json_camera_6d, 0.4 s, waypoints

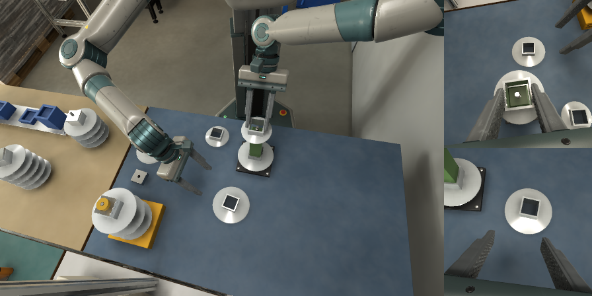R -64 104 805, 49 52 70, -32 86 -41, 80. L 106 -72 740, -4 83 55, -97 -17 19, 44. Camera 875, -10 -46 -88
{"right": {"position": [-0.064, 0.104, 0.805], "rotation": [0.810, 0.024, -0.586, -0.320, 0.856, -0.407], "gripper": 0.080}, "left": {"position": [0.106, -0.072, 0.740], "rotation": [-0.259, 0.525, -0.811, -0.965, -0.175, 0.195], "gripper": 0.044}}

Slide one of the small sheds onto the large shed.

{"right": {"position": [-0.064, 0.104, 0.805], "rotation": [0.810, 0.025, -0.586, -0.320, 0.856, -0.407], "gripper": 0.080}, "left": {"position": [0.107, -0.072, 0.741], "rotation": [-0.257, 0.521, -0.814, -0.965, -0.175, 0.193], "gripper": 0.037}}
